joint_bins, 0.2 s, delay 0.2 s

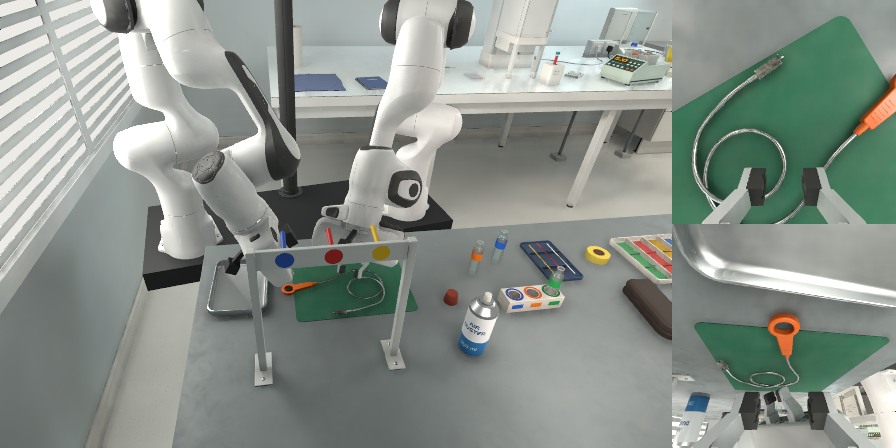R joints 16 -6 9 151 51 32 74, 450 -145 83, 2 45 -89, -100 4 0, 35. L joints 40 14 -6 142 -43 -6 -141, 469 -2 46, 37 -30 -88, -64 -77 0, 26. Camera 1119 -269 663, -77 27 -57, 31 95 3

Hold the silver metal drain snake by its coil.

128 128 128 128 128 128 128 111 133 132 123 126 127 126 130 83
